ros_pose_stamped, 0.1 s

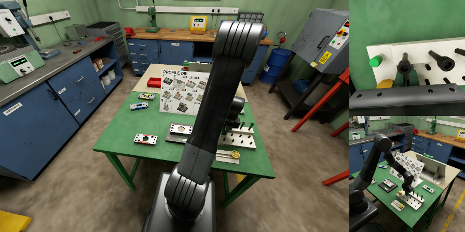R 462 -191 897, -1 0 -100, 2 -100 0, 8. Base. Camera -88 14 1538, 70 13 -70, 18 -98 0
pose: {position: {x: 0.4623, y: -0.1908, z: 0.8969}, orientation: {x: 1.000, y: 0.012, z: -0.003, w: 0.001}}
gripper: {position: 0.0084}
base: {forward: 0.0000, left: 0.0000, turn_left: 0.000}

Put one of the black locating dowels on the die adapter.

pose: {position: {x: 0.4622, y: -0.1906, z: 0.9111}, orientation: {x: 1.000, y: 0.012, z: -0.003, w: 0.001}}
gripper: {position: 0.0004}
base: {forward: 0.0001, left: 0.0001, turn_left: 0.000}
